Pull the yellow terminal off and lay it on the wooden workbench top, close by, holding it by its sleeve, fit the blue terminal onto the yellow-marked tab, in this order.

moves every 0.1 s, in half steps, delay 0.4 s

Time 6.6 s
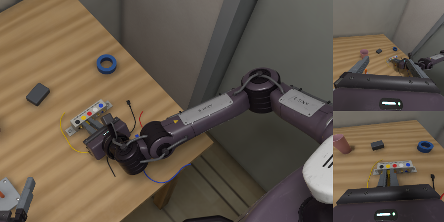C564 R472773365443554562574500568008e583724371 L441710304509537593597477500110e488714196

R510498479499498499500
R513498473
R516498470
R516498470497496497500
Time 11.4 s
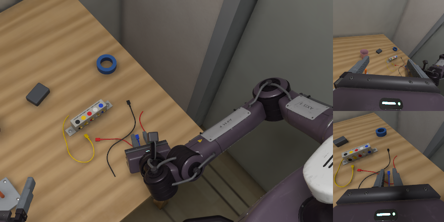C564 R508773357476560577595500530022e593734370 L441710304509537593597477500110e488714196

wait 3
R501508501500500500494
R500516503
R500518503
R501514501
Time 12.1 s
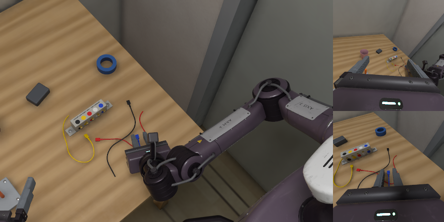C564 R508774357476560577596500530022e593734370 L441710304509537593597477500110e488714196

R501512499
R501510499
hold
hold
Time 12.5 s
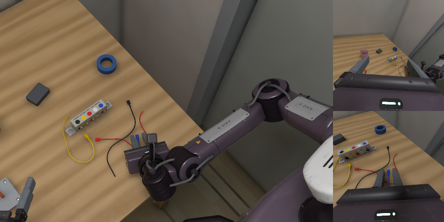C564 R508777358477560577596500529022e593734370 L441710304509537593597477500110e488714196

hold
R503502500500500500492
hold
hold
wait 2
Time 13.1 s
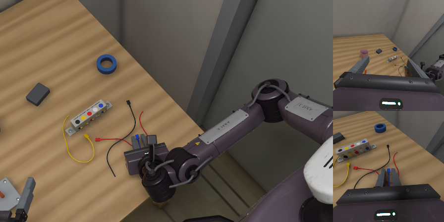C564 R508779358476559577596500529016e593734369 L441710304509537593597477500110e488714196

hold
R503502500500500500493
hold
hold
hold
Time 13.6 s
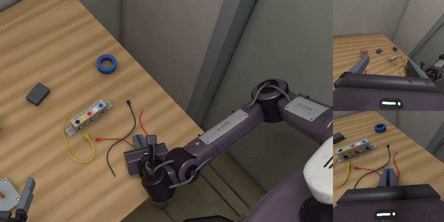C564 R508779358476559577596500529007e592734369 L441710304509537593597477500110e488714196

R504500501
R504496501
R503490500
R503486500
R503488500
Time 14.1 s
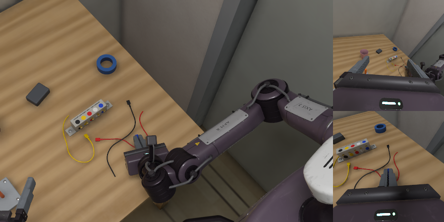C564 R508779358476559577596500529003e592734369 L441710304509537593597477500110e488714196

R503492500500500500500
hold
hold
hold
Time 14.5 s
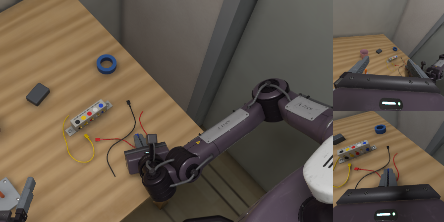C564 R508777358477560577596500529003e593734370 L441710304509537593597477500110e488714196

R499488499500498500500
R493474499500496500500
R482464499501490501500
R467462501503482503500
R451474501503474503500
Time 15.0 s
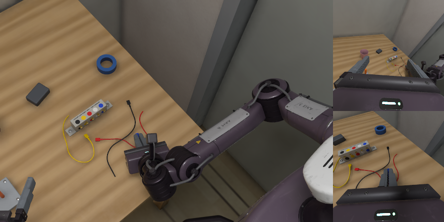C564 R508777358477560577596500529003e593734370 L441710304509537593597477500110e488714196

R441490500506468503500
R435500497506466503500
R434506499503468503500
R434512501503472503500
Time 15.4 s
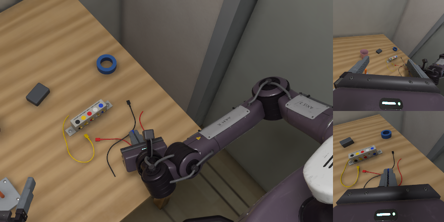C564 R503770358470559575593500537003e592732371 L441710304509537593597477500110e488714196

R438516503503476503500
R452514511501486501500
R467508518
R483504517499498501500
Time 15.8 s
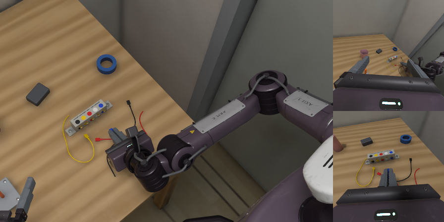C564 R490769357454556569583500556003e588728372 L441710304509537593597477500110e488714196

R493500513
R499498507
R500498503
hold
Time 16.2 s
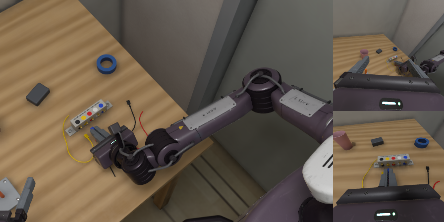C564 R477773360444554563574499567003e584725371 L441710304509537593597477500110e488714196

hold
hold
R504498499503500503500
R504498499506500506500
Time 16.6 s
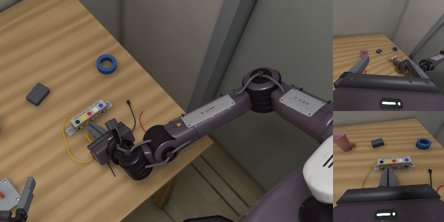C564 R475773362444554562574500567003e584725371 L441710304509537593597477500110e488714196

R501498499510500510500
R501498499514500511500
R501496501511500508500
R501498501507500507500
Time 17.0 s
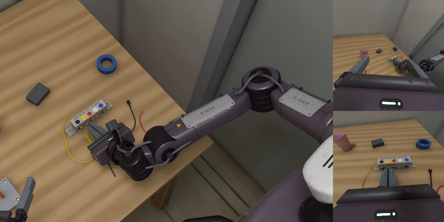C564 R475773362443553563574500567003e583724371 L441710304509537593597477500110e488714196

R501498501
R501498501
R500498503
R500498503
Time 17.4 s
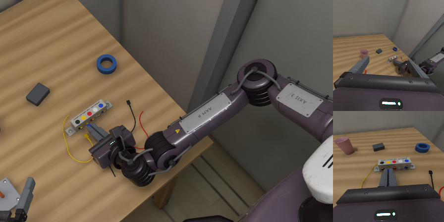C564 R475773362440544567574500567003e579718372 L441710304509537593597477500110e488714196

R500498506
R497498508501502501500
R496498513
R494498517
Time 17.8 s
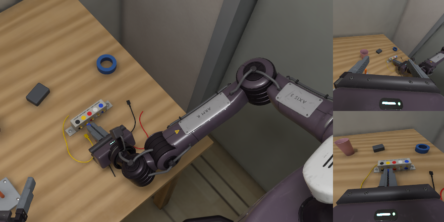C564 R475773362439542567574500567003e578717372 L441710304509537593597477500110e488714196

hold
hold
R493498521503502503504
R490498527 L501500501
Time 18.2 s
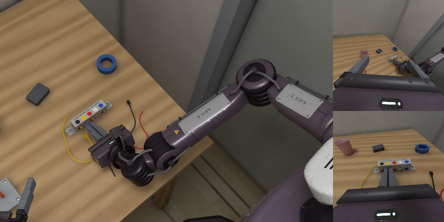C564 R475773362439542568574500567003e578717372 L441710304509537593597477500110e488714196

R487498533
R487498535503504503500
R487498535
R486496537
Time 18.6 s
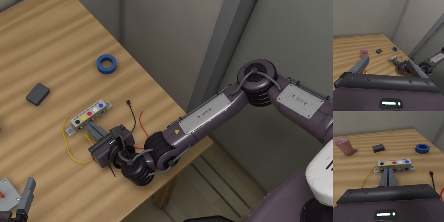C564 R475773362439542567574500567003e578717372 L441710304509537593597477500110e488714196

R484496538
L499500504
R490498533
hold
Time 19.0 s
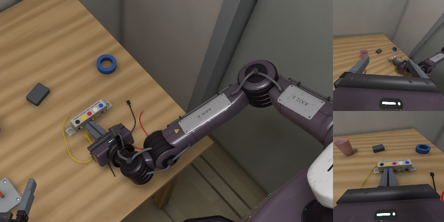C564 R474773363439542567574500567003e578717372 L442709303509537593597477500110e488714196

R490496533
R491496531
R494498523
R499500513503502503500
R503500503501500501500
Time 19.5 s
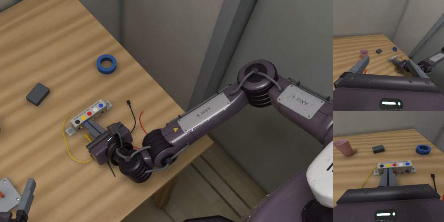C564 R473773364439542567574500567003e578717372 L441709304509537593597477499110e488714196

R507500493501500499500
R508500492 L504498499
R508500492499498499500
R508500492
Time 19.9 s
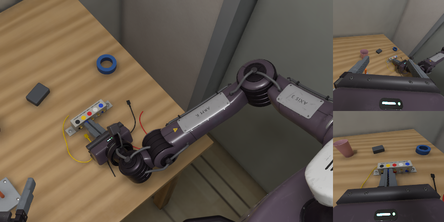C564 R473773364439542568574500567003e578717372 L441710304509537593597477500110e488714196

hold
R507500490500500500513
R506500494
R504500499
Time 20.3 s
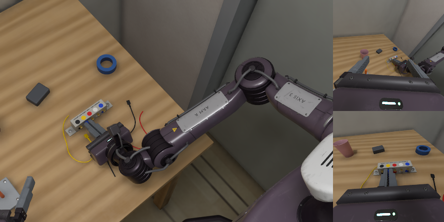C564 R473773364439541568574500567003e578716372 L441710304509537593597476500110e488714196

R503500500
R501498501
R504492499
R510480493 L503498500
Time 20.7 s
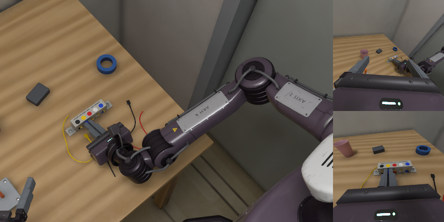C564 R473773364439541568574500567005e578716372 L441710304509537593597477500110e488715196

R517464486497500497500
R521452479494500494540
R527440473492502492540
R528430469489500489540
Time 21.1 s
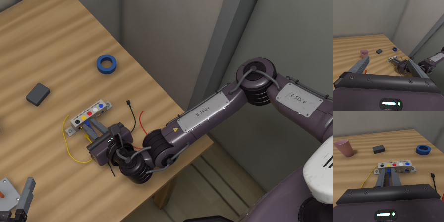C564 R473772364439542567574500567016e578716372 L441710304509537593597477500110e488714196

R527430470487500490540
R524440476489502492536
R518458482493500493500
R513474490496500496500
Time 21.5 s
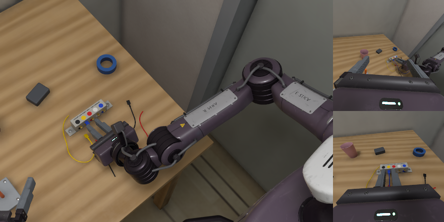C564 R478762359441547566574500567020e583720374 L441710304509537593597477500110e488714196

R507486496
hold
hold
hold
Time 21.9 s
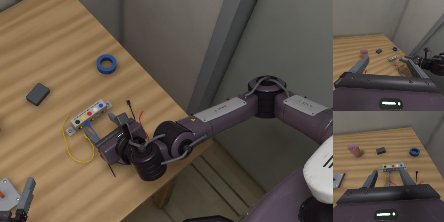C564 R482750354445557561574500567070e588731369 L441710304509537593597477500110e488714196

hold
hold
hold
hold
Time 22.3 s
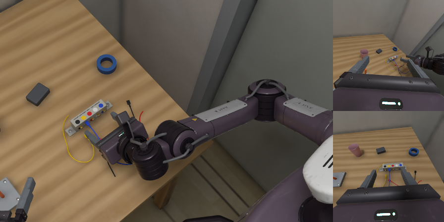C564 R483748353445557561574500567070e588732368 L441710304509537593597477500110e488714196

hold
hold
hold
hold
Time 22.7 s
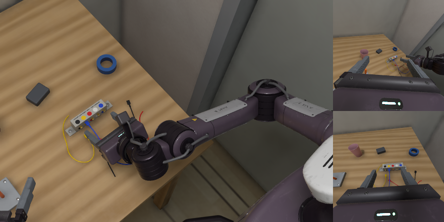C564 R483748353445557561574500567070e588732368 L441710304509537593597477500110e488714196

hold
hold
hold
hold
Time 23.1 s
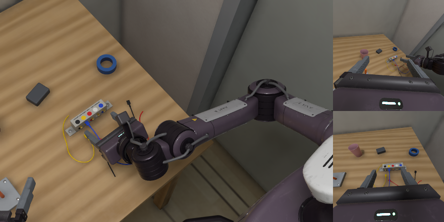C564 R483748353445557561574500567070e588732368 L441710304509537593597477500110e488714196

done
